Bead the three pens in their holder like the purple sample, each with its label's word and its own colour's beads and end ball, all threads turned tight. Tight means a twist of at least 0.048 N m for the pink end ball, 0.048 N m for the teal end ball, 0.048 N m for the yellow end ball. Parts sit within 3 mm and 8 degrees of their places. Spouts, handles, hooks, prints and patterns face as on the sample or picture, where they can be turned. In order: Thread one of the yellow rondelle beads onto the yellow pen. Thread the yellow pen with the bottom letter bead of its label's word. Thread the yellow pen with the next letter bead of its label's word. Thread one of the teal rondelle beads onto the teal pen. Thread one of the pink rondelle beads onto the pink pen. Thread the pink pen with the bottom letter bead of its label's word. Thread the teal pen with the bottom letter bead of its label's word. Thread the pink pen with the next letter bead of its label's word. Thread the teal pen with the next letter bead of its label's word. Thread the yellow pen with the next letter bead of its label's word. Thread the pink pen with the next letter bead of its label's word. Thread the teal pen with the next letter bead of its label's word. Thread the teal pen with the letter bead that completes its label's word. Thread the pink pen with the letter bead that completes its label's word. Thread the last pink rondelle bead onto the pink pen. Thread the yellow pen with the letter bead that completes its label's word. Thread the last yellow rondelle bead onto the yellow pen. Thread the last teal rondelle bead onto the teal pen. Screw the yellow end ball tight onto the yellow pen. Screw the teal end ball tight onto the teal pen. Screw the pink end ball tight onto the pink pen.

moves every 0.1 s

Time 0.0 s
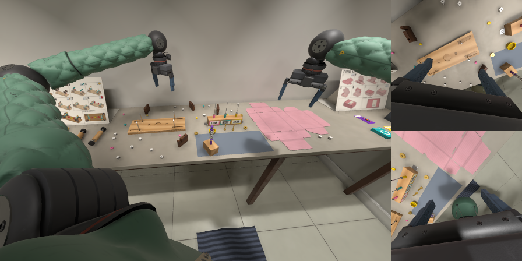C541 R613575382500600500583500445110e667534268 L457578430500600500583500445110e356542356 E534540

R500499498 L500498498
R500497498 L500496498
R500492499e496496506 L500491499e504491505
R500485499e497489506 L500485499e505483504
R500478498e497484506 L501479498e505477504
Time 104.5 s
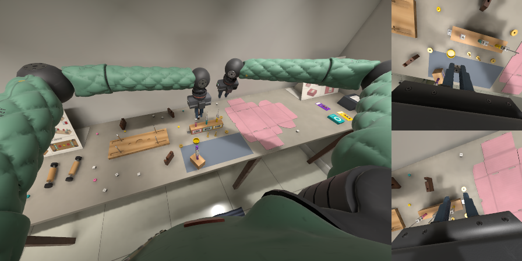C550 R546625428493595531598500521031e655551343 L508627383500600499595501531013e389553337 E483549

R537500534500503500500 L537498529
R538501534500504500500 L537498529e549508516
R536501533501504500500 L538498530e549505514
R534500531501503500500e497504503 L538498530e550506512
R527501524500502499500 L536499528e552509511
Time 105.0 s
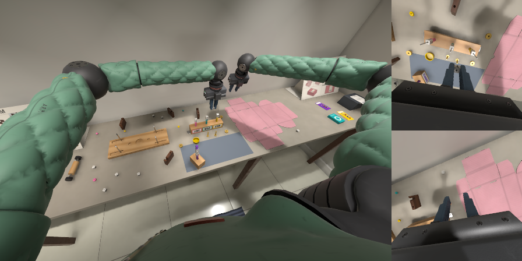C550 R566626446495595532599501515031e658553340 L529627400500600499595501530013e413555345 E483549

R517497516 L532497525e548506508
R507499506501501500500 L522503517
R501497501501501500500 L512505509
R499498498 L503505503
hold
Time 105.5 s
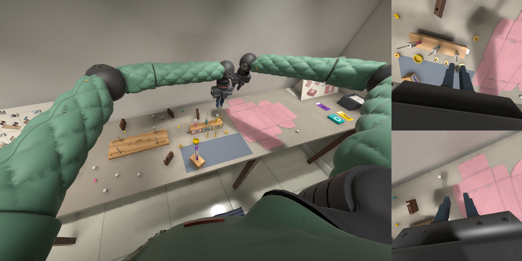C550 R569627449495595532599500514031e657552340 L537630407500600500595500530013e426557347 E483549

hold
hold
hold
hold
hold
hold
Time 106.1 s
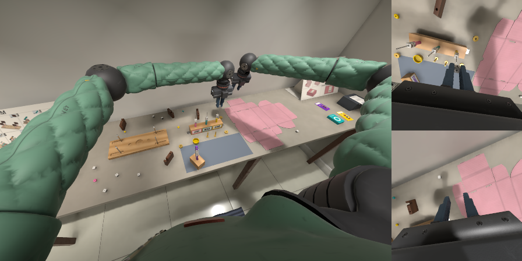C550 R569627449496595532599500514031e657552340 L537630407500600500595500530013e427558347 E483549

hold
hold
R498498498 L499498499
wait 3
L499499498
L499501499500501500500
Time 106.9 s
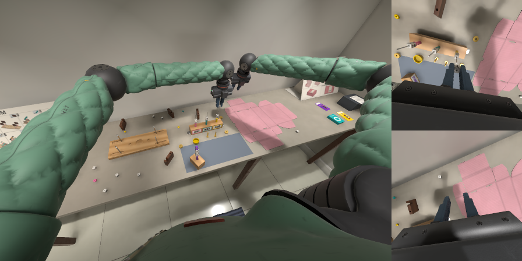C550 R569627449496595532599500514031e657552340 L537630407500600500595500530013e426558347 E483549

L499504499
L499504499
L499504499501501500500
L499504499
L499504498
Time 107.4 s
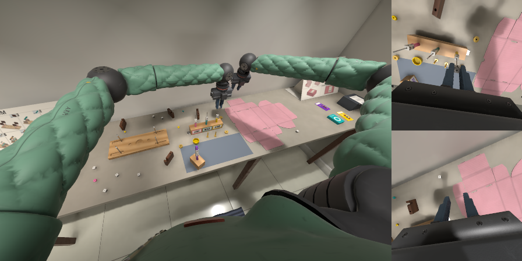C550 R569627449496595532599500514031e657552340 L537633408500600500596500529013e427559347 E483549

L499503498
L499504499
L499504499
L500504498
L500504498
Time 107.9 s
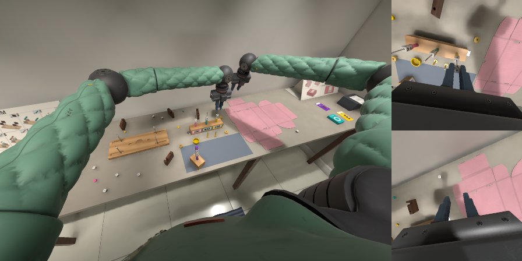C550 R569627449496595532599500514031e657552340 L537636408500600500596500529013e427561347 E483549

L499503499
L499500499
hold
hold
L500504498
L500511498e509509500
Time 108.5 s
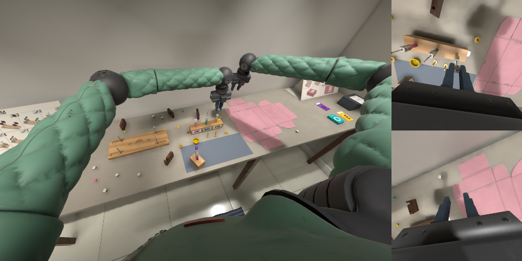C550 R569627449496595532599500514031e657552340 L537638408500600500596500529013e427563347 E483549

R499498499 L500515498
L500515499
L499513498
L499509498500500500518
hold
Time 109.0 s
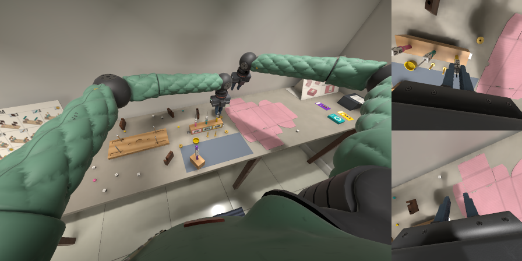C550 R569626449496595532599500514031e657552340 L537645407500600500596500529017e428565346 E483549

hold
L499498499
L499497499
L499489499
L499478499
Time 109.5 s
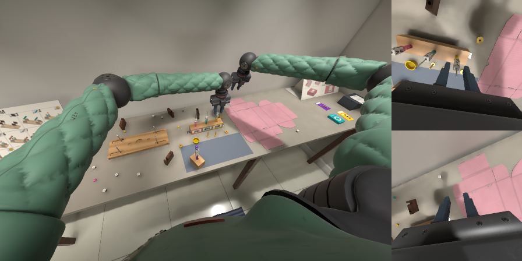C550 R569626449496595532599500514031e657552340 L537642408500600500596500529031e428565346 E483549

L499464498e504486501
R498498498 L496455497e500479501
R489499497500499500500 L484458492500501499500e486481499
R478501496500497500500 L469471485e471489496
R463502495500495500500 L458486481500501500500e462496493
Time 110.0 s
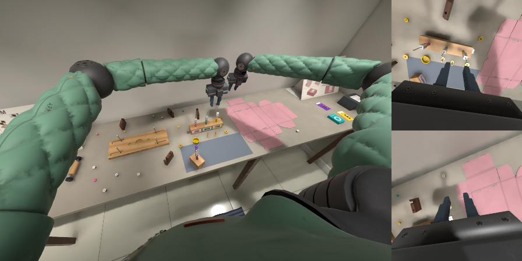C550 R562627449494595532599500517031e655552342 L528625404500600501596499528031e417554346 E483549

R452506493500494500500 L453500478500502500500e459504491
R446506493500493500500 L451506478499502500500e458506489
R447505493500493500500 L452506478499502500500e461506488
R447506492500492500500 L452506477e458505485
R446506492500492500500 L451506476500502501500
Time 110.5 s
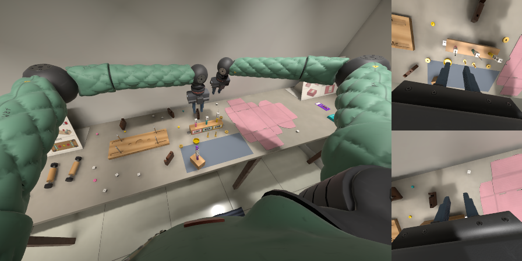C550 R534631445490595530595500530031e642553354 L502628392500600501597499524031e392553338 E483549

R446506492500493500500 L452506477
R445504493501493500500e460505527 L452504478499502500500
R446506492500493500500e460506525 L452505478
R445506492500493500500e457506525 L451505477500502500500
R446506493500493500500 L452506477500502500500
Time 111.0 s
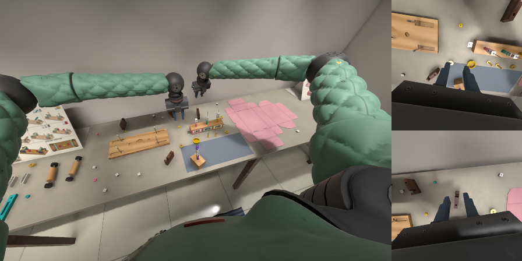C550 R505635442487595529590500543031e624555367 L476631380501600500598499521031e367554325 E483549

R447505493500493500500 L453506478500502500500e465503474
R446505492500493501500e473508512 L452505478e464501471
R445506492501494501500e452509519 L451504477500501500500e465503469
R446505493500494499500 L453505477499502500500e467505468
R445506492500494499500 L452506477e468506466
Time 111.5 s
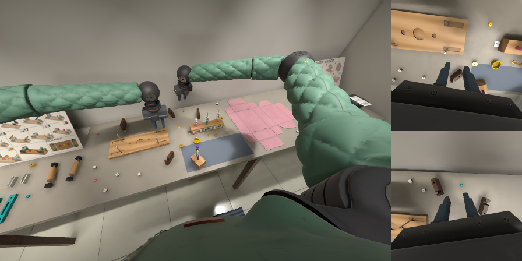C550 R475640439483595527584500554031e602558377 L450636368501600500598499518031e346555307 E483549

R446507492500494500500 L451507477500502500500e469505464
R446506493501494501500 L452505478e471503463
R447506493501494501500 L452505478500501501500e471503461
R446505493500494500500 L452504478500501501500e473502460
R448509492500494500500 L453506478500502500500e475504459
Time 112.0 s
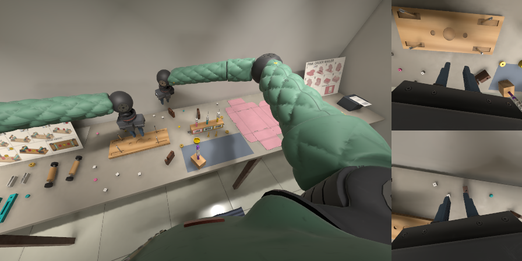C550 R446644435480595525578500563031e577561383 L424639357500600500599500515031e328555283 E483549

R449508493500494501500 L454504479e477503458
R452519492500494500500 L453506477499501500500e479505457
R458526494501493500500 L453505477499501501500e482502459
R471538495501493501500 L454506478500502501500e484503459
R484542498500494501500 L454505479e485502457
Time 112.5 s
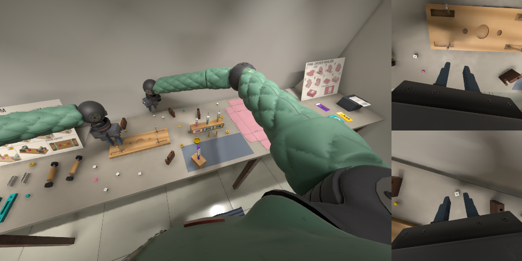C550 R424659433477595522569500572031e555570383 L398643345501600500599499512031e317555258 E483549

R493533499500496500500 L454504479500501500500
R499523499501498500500 L454505478500501500500
R501512498 L453507477500502501500
L454510478e494503464
L460519481500501500500e496503472
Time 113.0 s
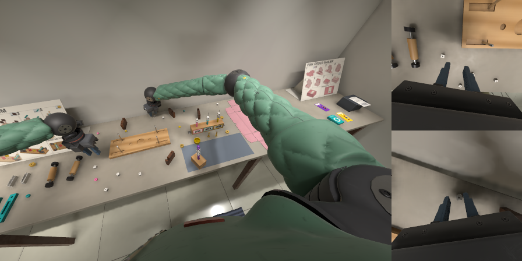C550 R423668433476595522567500574031e551577382 L372648334500600500600500509031e311556231 E483549

L464529484500502500500
L476537489
L486540493500502501500
L495532497
L499522498
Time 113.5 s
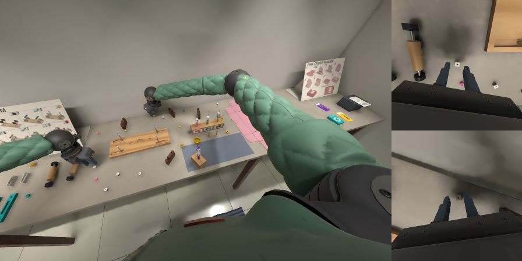C550 R423668433476595522567500574031e552577382 L362667329500600500600500506031e310561225 E483549

L501510499500500500500
L501502499
hold
hold
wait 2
R502499500 L502498499
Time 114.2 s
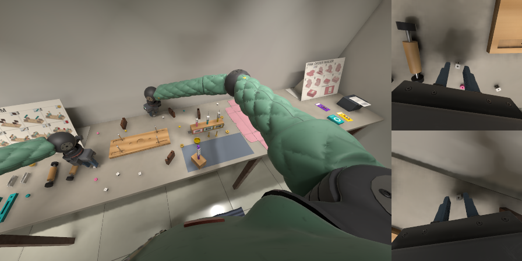C550 R423668433476595522567500574031e551577382 L362669329500600500600500506031e310562226 E483549

R504499500 L504498500
Le501499510
hold
hold
hold
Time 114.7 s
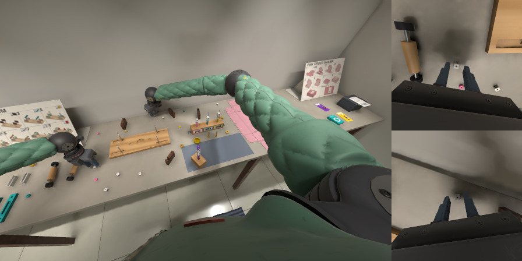C550 R424669433476595522567500574031e552577382 L363670330500600500600500506031e310562227 E483549

hold
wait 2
R502504500 L502503498500502500500
R502509500500501501500 L502508498500504500500
R501511499 L501511498
R501510499 L501510499
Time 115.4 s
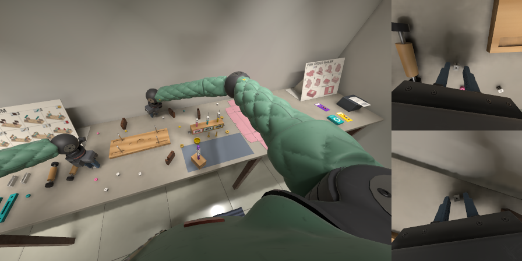C550 R424672433476594522568500573031e552579382 L363673329501600500600499503031e310563228 E483549

R501506499 L501505499
L501500499
hold
R502497499500500500478 L501498499500500501478
hold
